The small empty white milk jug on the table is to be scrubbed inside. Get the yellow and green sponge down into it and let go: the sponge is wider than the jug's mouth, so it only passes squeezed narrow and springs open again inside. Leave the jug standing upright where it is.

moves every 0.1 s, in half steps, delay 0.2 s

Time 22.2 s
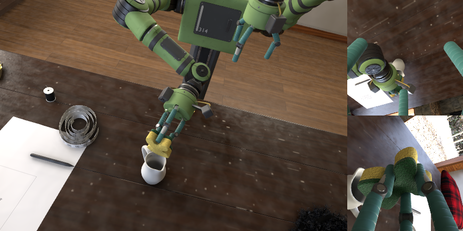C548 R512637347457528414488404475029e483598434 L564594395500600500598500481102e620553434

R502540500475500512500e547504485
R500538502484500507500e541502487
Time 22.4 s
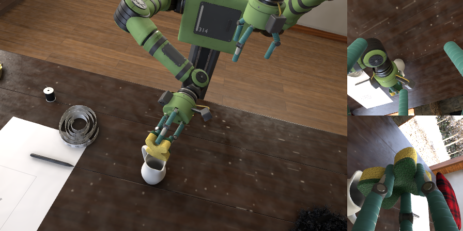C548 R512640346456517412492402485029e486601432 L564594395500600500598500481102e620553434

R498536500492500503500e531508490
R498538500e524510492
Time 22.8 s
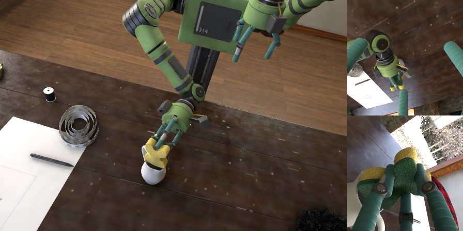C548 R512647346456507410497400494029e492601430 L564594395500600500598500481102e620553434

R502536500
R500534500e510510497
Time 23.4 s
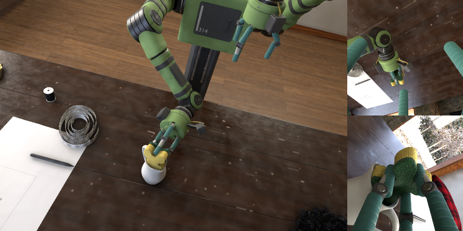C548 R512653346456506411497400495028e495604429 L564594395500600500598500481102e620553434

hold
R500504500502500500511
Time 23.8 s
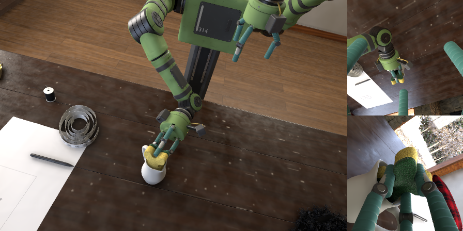C548 R512655346456506411497400495029e495605429 L564594395500600500598500481102e620553434

R500496498
R500494496502498500512
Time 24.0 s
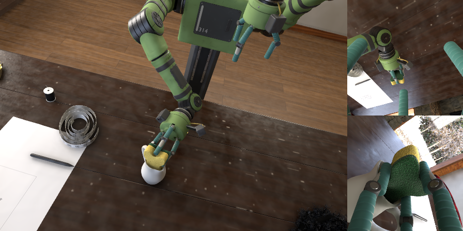C548 R512654346456506411497400495047e495605429 L564594395500600500598500481102e620553434

R498492496
R498492494502500500517
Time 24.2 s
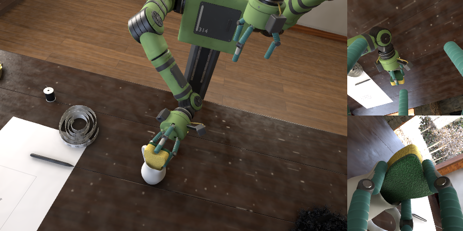C548 R512654346456506411497400495057e495604429 L564594395500600500598500481102e620553434

R498490494
R497488490500500500523
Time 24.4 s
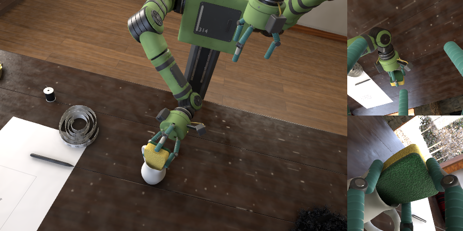C548 R512653346456506410497400494068e495604429 L564594395500600500598500481102e620553434

R495486488
R493484488
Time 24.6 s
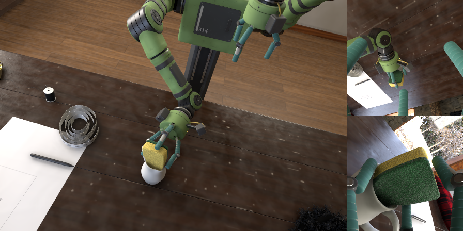C548 R512652345456507411497400494083e495603429 L564594395500600500598500481102e620553434

R495488490
hold
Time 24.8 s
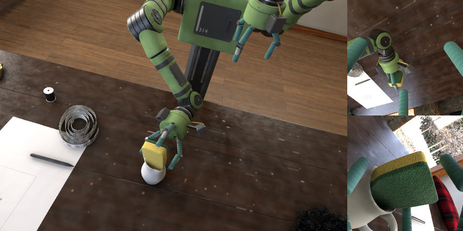C548 R511651344456507410497400494098e494603430 L564594395500600500598500481102e620553434

hold
R500500500
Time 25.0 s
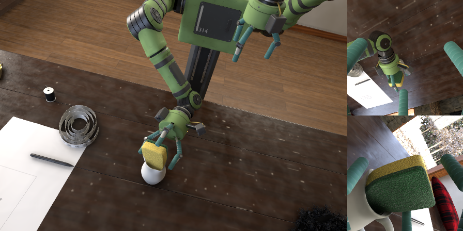C548 R511650344456507410497400494098e494602430 L564594395500600500598500481102e620553434

hold
hold
R503496514506500498500
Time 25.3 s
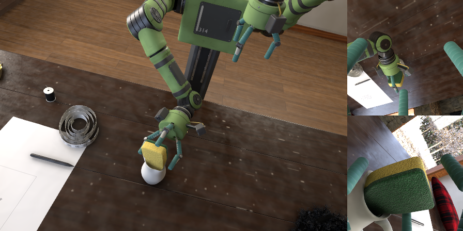C548 R511650344456507410497400494098e494602430 L564594395500600500598500481102e620553434

R506490528512500493500
R509478537523502488500
R507466540531502486500
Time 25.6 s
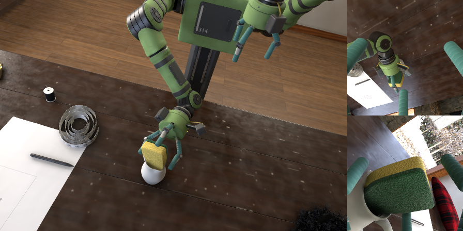C548 R511650344456508410497400492098e493601430 L564594395500600500598500481102e620553434

R506446534537500481500
R502432528541500481500e463414537
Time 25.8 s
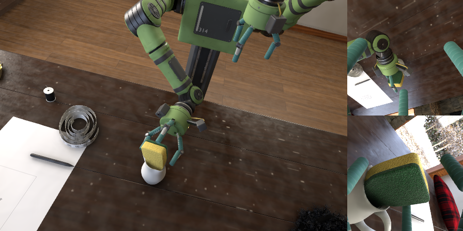C548 R512648348456516411493401486098e491596432 L564594395500600500598500481102e620553434

R501430520543500479500
R503440514545500479460
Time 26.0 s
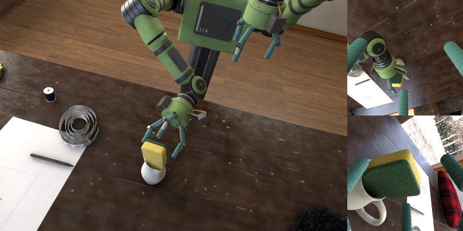C548 R512644351457527414488404476098e487589435 L564594395500600500598500481102e620553434

R500462498545500479460
R493482480545500479460
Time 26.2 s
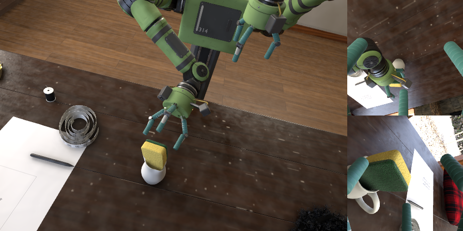C548 R512638352459540418483408464097e485583438 L564594395500600500598500481102e620553434

R486506471543500479460
R486522469543500479460
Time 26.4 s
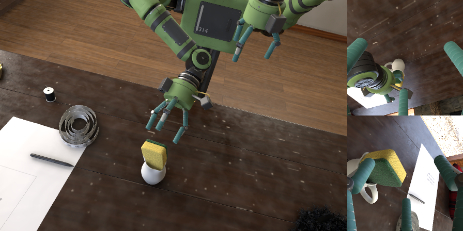C548 R513634352462553424477415453062e484581439 L564594395500600500598500481102e620553434

R488534477543500479463
R493538484541500479500
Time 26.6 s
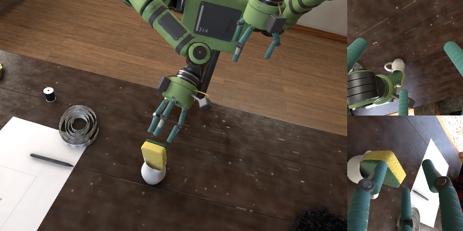C548 R511635350465564431472423442033e484582438 L564594395500600500598500481102e620553434

R497540492541500479500
R500542496539500479500
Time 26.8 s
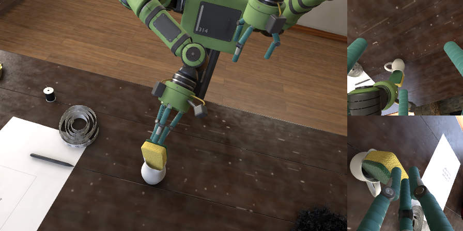C548 R510637348470574440467433434005e486585436 L564594395500600500598500481102e620553434

R502544498541500481500
R504548498539498481500
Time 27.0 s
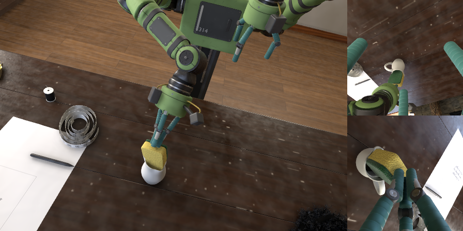C548 R510641347474582449463443426005e488588434 L564594395500600500598500481102e620553434

R506552500535498483500
R506554500527498486500
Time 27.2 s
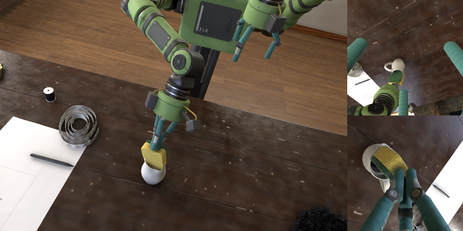C548 R510644347479589459460454421004e492592432 L564594395500600500598500481102e620553434

R506554500
R506554500508500497500
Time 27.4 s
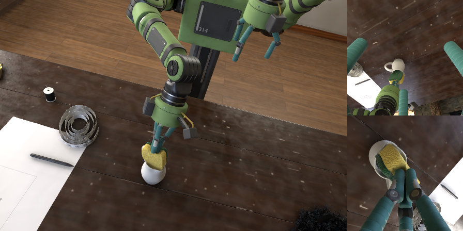C548 R511647347484593467459464416002e496596430 L564594395500600500598500481102e620553434

R506556500
R504558498
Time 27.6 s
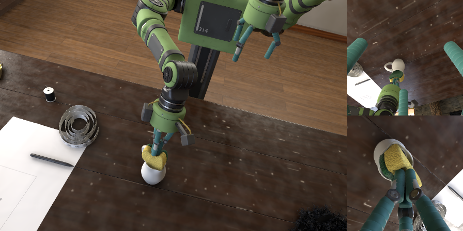C548 R511650347487595471458469415002e498598430 L564594395500600500598500481102e620553434

R500560496
R495560492
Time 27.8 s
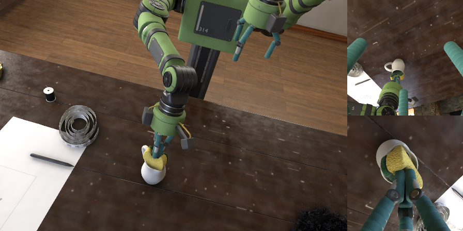C548 R512653347487595472458469415002e498600429 L564594395500600500598500481102e620553434

R493564490
R491562489
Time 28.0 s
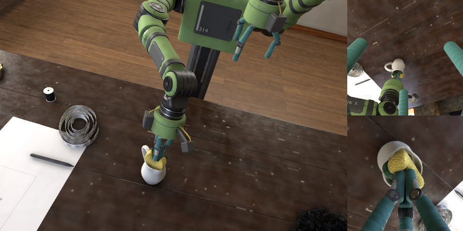C548 R513657347487595472458469415002e498601429 L564594396500600500598500481102e620553434

R493554490
R493546492
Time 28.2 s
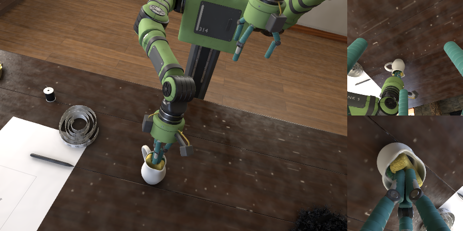C548 R512661346487595472458469415002e500604428 L564594395500600500598500481102e620553434

hold
hold
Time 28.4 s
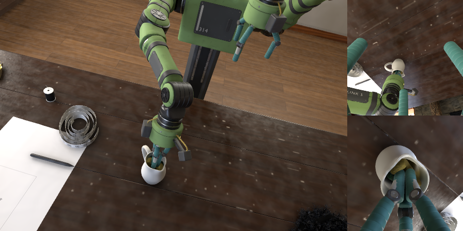C548 R512664345487595472458469415002e501606428 L564594395500600500598500481102e620553434

hold
hold
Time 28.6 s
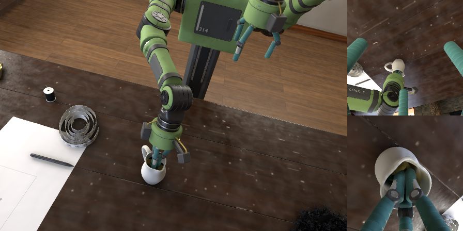C548 R512665345487595472458469415002e501606428 L564594396500600500598500481102e620553434

hold
R496504502
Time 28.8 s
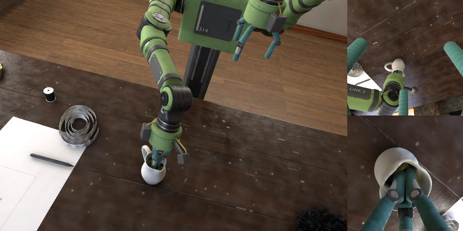C548 R512665345487595472458469415002e501607428 L564594395500600500598500481102e620553434

R499490508
R503466514
R505446520
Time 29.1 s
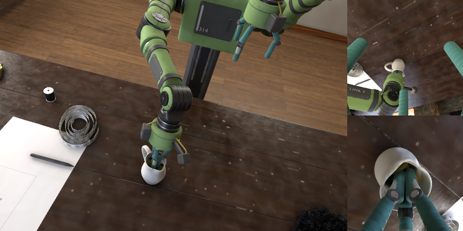C548 R512664345487595472458469415002e500606428 L564594395500600500598500481102e620553434

R508426527
R509414539
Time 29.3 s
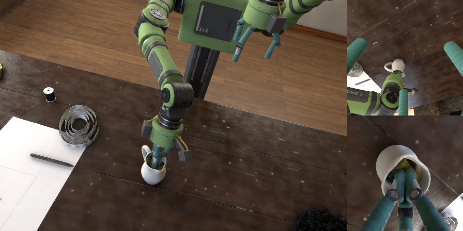C548 R512661347487595472458469415002e498603429 L564594395500600500598500481102e620553434

R510410557
R507420576500500500540
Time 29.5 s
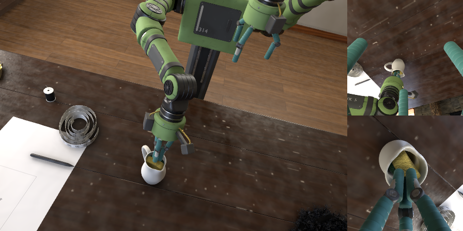C548 R513654349487595472458469415005e495598430 L564594395500600500598500481102e620553434

R503436596502500500540e423432546
R500452606502500500540e422438552
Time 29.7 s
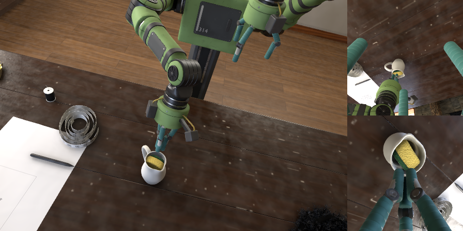C548 R514647355487595472458469415005e489592433 L564594395500600500598500481102e620553434

R498468608502500502540
R499480602502500500540
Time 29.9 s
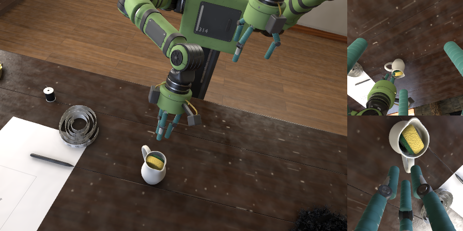C548 R514642363487595472458469415042e483586437 L564594395500600500598500481102e620553434

R500490584500502500528
R501494564
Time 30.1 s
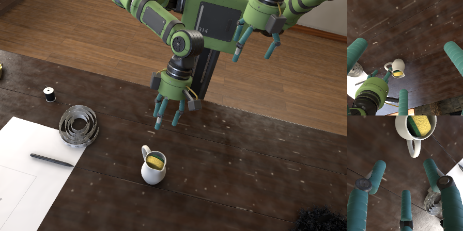C548 R514640372486595472459469415072e477583441 L564594395500600500598500481102e620553434

R499498538
R499500518502500500500
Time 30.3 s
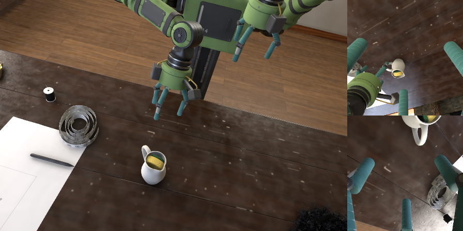C548 R514639378487595472458469415086e473581444 L564594395500600500598500481102e620553434

hold
hold
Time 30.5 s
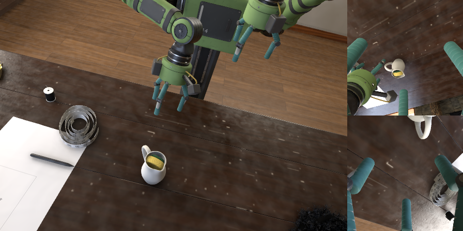C548 R514639381486595472458469415086e472581445 L564594395500600500598500481102e620553434

hold
hold
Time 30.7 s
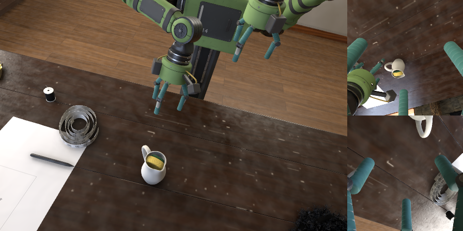C548 R514639381487595472458469415086e472581445 L564594395500600500598500481102e620553434

hold
hold
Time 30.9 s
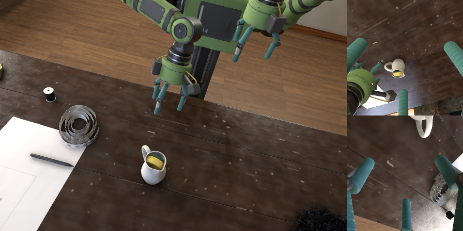C548 R514639381487595472458469415086e472581445 L564594395500600500598500481102e620553434

hold
hold
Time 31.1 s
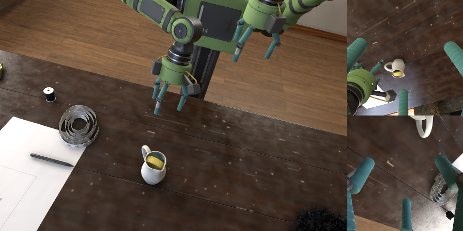C548 R514639381487595472458469415086e472581445 L564594395500600500598500481102e620553434

hold
hold
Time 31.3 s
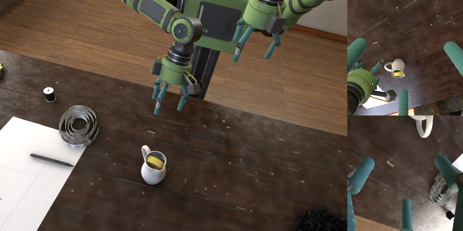C548 R514639381487595472458469415086e472581445 L564594395500600500598500481102e620553434

hold
hold
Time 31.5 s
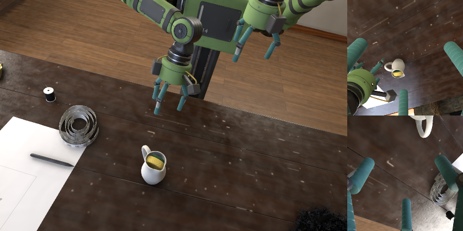C548 R514639381487595472458469415086e472581445 L564594395500600500598500481102e620553434

done
